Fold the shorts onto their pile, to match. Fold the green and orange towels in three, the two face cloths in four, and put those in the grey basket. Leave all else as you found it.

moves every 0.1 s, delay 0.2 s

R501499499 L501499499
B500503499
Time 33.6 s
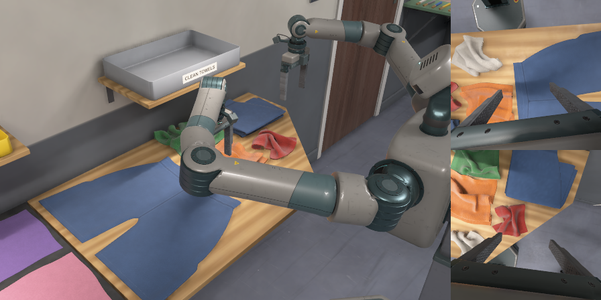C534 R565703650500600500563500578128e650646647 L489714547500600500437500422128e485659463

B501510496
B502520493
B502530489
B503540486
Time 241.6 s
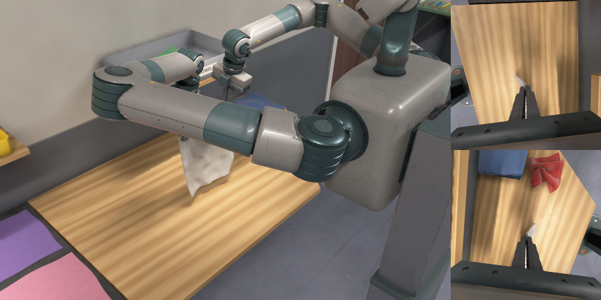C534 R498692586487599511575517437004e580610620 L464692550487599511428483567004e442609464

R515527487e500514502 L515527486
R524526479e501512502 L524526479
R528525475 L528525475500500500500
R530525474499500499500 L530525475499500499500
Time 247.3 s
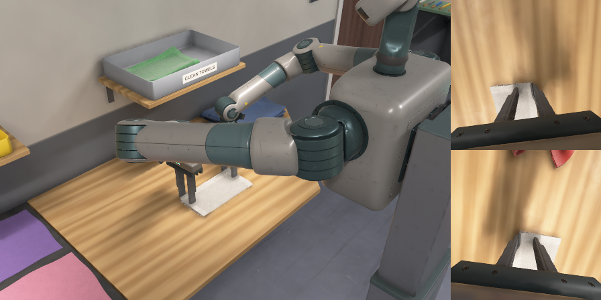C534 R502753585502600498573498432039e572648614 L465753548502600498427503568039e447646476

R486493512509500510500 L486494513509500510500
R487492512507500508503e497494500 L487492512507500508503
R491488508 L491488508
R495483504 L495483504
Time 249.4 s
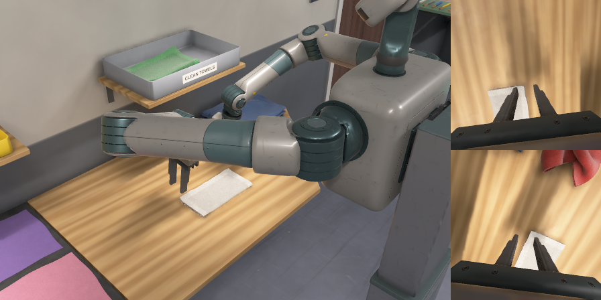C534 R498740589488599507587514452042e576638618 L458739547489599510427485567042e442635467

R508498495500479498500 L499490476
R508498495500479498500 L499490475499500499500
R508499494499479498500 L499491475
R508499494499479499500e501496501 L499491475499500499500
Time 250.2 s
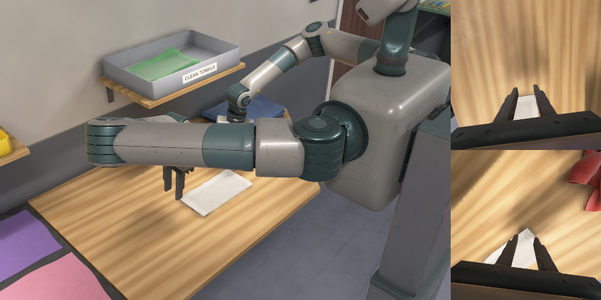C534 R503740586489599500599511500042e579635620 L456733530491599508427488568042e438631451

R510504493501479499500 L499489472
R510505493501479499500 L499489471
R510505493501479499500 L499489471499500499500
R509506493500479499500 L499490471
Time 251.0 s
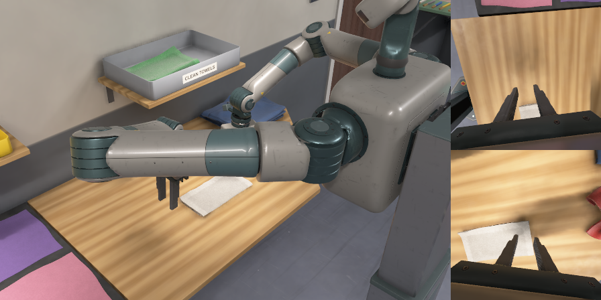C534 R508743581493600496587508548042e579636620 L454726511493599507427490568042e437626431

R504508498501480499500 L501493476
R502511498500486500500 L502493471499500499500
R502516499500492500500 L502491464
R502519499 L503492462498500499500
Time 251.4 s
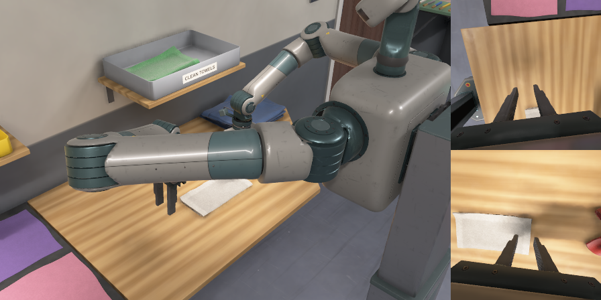C534 R510746580495600495573507568042e578636619 L453724503493600506427491568042e438624422

R501518500 L504493467
R501516500 L504495476
R501513501 L503497485
R501508500 L503498492
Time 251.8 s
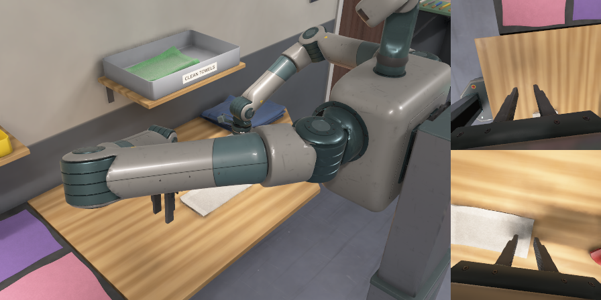C534 R510752579495600494568507573042e577640618 L454722491494600505427492568042e440624410

R502504500
hold
L501499500
hold
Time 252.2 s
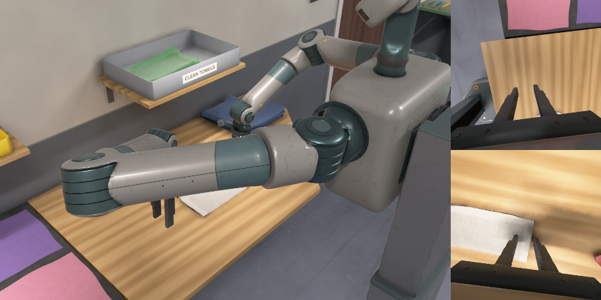C534 R510755580495600494568507573042e577642618 L454721487495600505427493568042e441624406

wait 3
L501498501
hold
hold
R501502499500500500497
R500502498
R499502497500500499497
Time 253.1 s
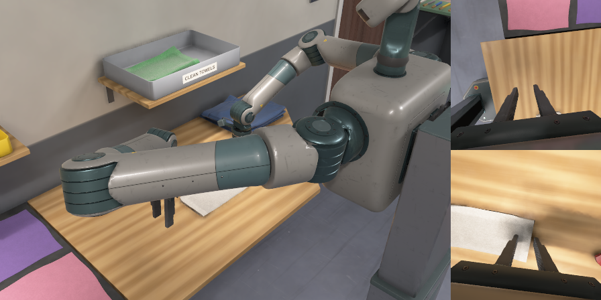C534 R510755580495600494568508573042e577642618 L454721487495600505427493568042e441624406

R498502497
R498502496501500499497
R498502496
R499502496501500500497
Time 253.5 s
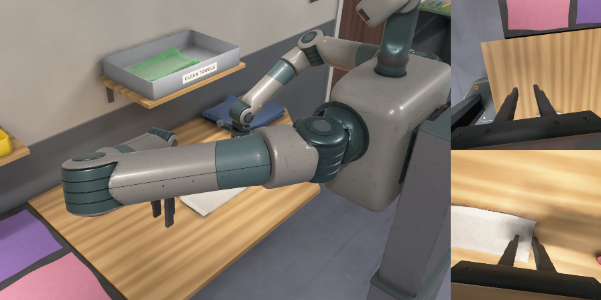C534 R509755579495600494568508573034e576643617 L454721487495600505427493568042e441624406

R499502496
R499502496500500500497
R498502496
R499502497500500500497
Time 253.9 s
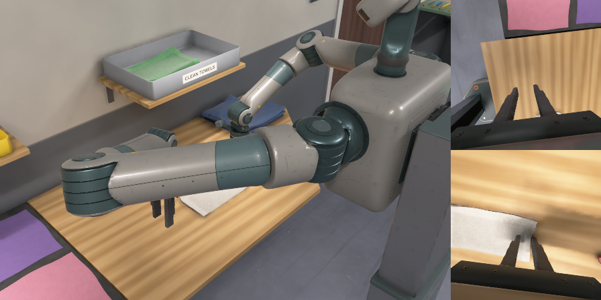C534 R508755578495600495568507573027e575643616 L454721487495600505427493568042e441624406

hold
R502502499500500500497
R502503499
R502503499500501500497
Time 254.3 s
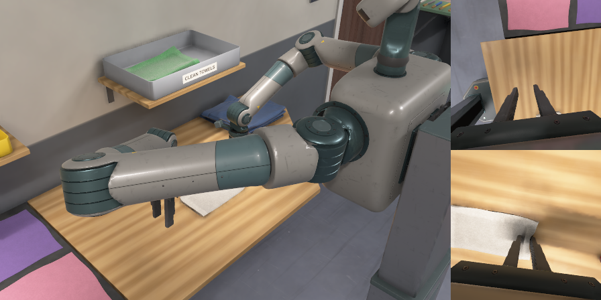C534 R507755577495600495568508573021e574643616 L454721487495600505427493568042e441624406

hold
R503503500500500499497
R503503500500500499500
R503503500500500499497
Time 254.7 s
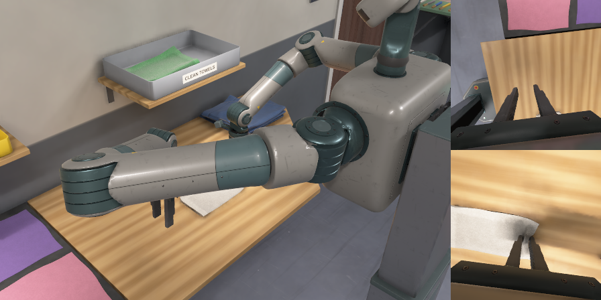C534 R507755577494600494568508573016e574643616 L454721487495600505427493568042e441624406

hold
R503503501501500500497
hold
R503503501501500499497
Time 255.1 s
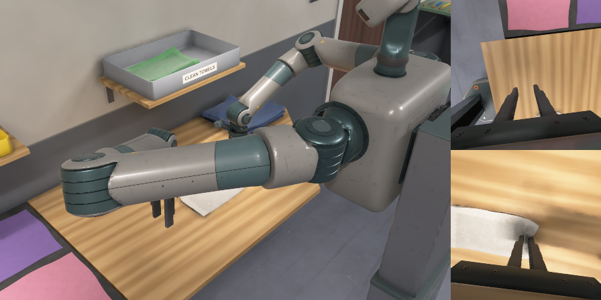C534 R507755577495600494568508573013e574643616 L454721487495600505427493568042e441624406

R503503501500500499500
hold
hold
hold
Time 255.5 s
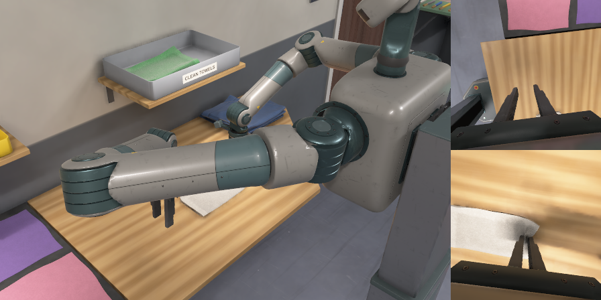C534 R507755577495600494568508573012e574643616 L454721487495600505427493568042e441624406

R503497500502500499500
R502490500503500498500
R500480497504500497500e486483494
R497472494504501496500
R493468490505500495500
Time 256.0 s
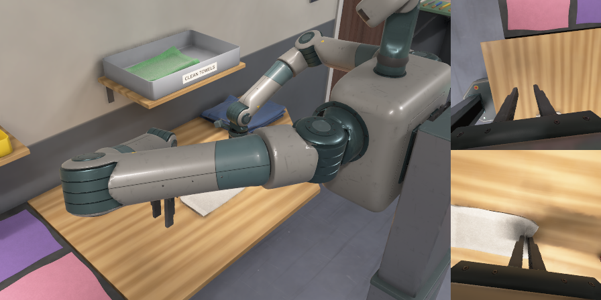C534 R507754577495600495568507573012e574642616 L454721487495600505427493568042e441624406

R490468487505500495500
R486471484505500495500
R484474482505500496500
R482477480505500496500
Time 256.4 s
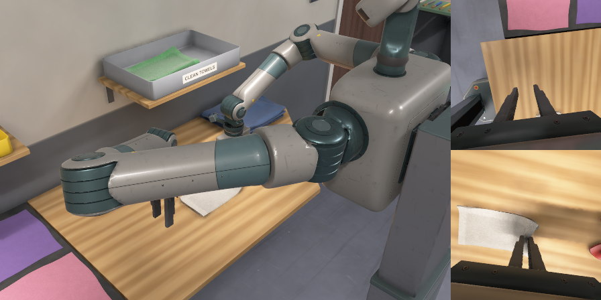C534 R505744574501600500568499573012e567635613 L454721487495600505427493568042e441624406

R482480478505500496500
R480484476505500496500
R479487475505500496500
R478492474505500496500
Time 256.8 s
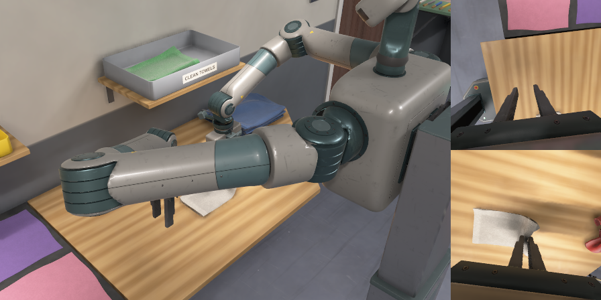C534 R498736568506600506568492573012e557630606 L454721487495600504427493568042e441624406

R478496474505500496500
R478500474505500496500
R478503474505500496500
R478507474505500496500
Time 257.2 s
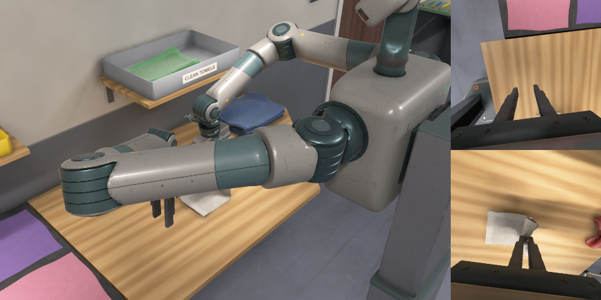C534 R490733560511599512567484572012e546629595 L454721487495600505427493568042e441623406

R479512475505500496500
R481517477505500496500
R483521480506500496500
R486524484506500496500
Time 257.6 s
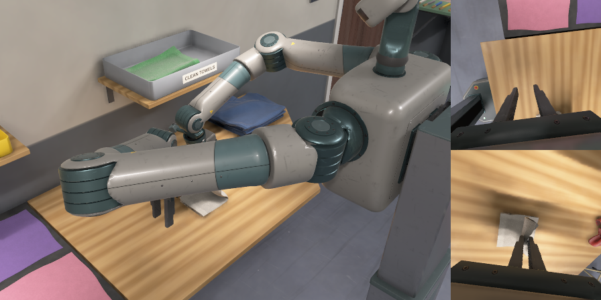C534 R482736551517597517566476571012e536633581 L454721487495600505427493568042e441623406

R489527486506499496500e488536456
R494526491505500497500e493535464
R497522494504500498500e496530471
R499516498503500498500e499522478
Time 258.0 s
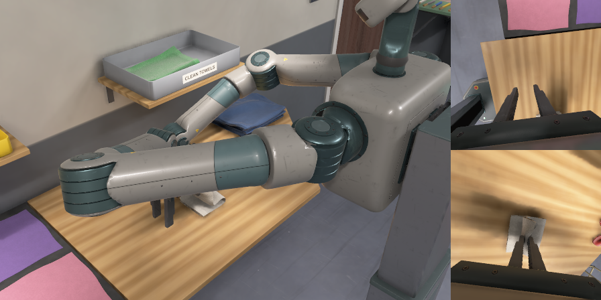C534 R476744545523595523565468569012e529642566 L454721487495600505427493568042e441623406

R500511499e499518484
R501506500
hold
R502501500500500500497
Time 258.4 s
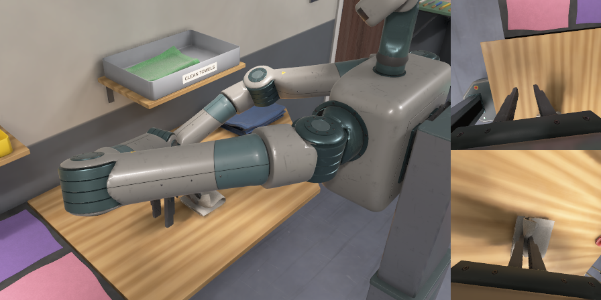C534 R475750543526593526563463568012e527651558 L454721487495600505427493568042e441623407

hold
hold
hold
hold
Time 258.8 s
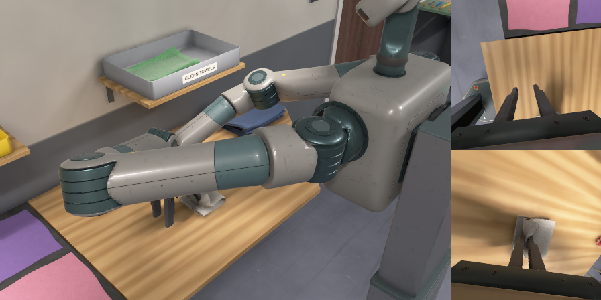C534 R475751543526593527563463568011e527652558 L454721487495600505427493568042e441623406

hold
R502500500500500501500
hold
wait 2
R500499498500500500512
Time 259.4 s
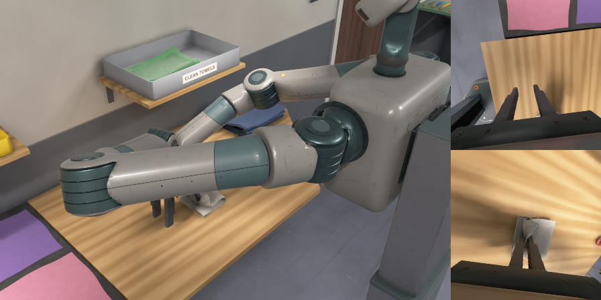C534 R475751543526593527563463568010e528652558 L454721487495600505427493568042e441623406

R498499497
hold
R499498497500500501506
R499498496498500502500
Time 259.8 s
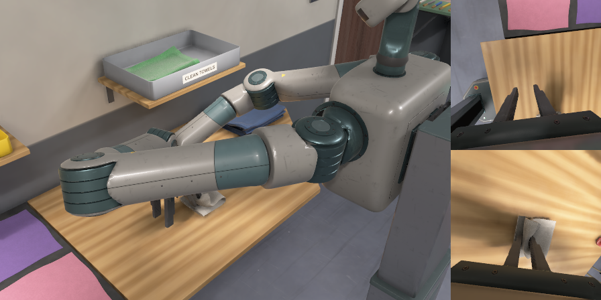C534 R474751543526593527563463568022e527652557 L454721487495600505427493568042e441623406

R496498494496500504500
R492498490494500505500
R488498485492500507503
R486498482491500508500
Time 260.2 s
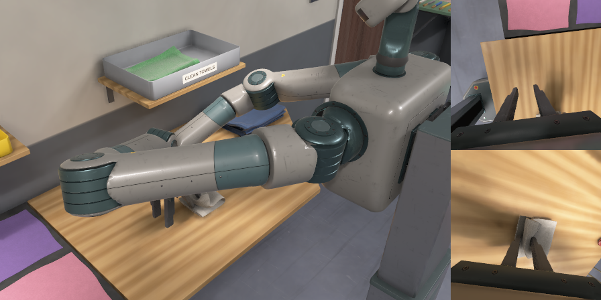C534 R473751542524594526564465568028e527652557 L454721487495600505427493568042e441623406

R486496482491500508504
R488491484491500508500
R492485487491500508503
R496480491492500507500
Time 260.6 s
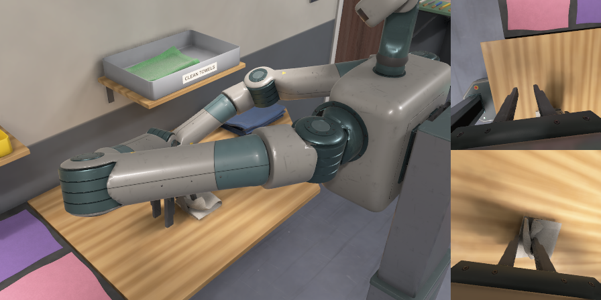C534 R468751536516597517566477571035e528651560 L454721487495600505427493568042e441623406

R500477493493500506503
R502475495494500505500
R505474497494500505503
R508476500495500504500
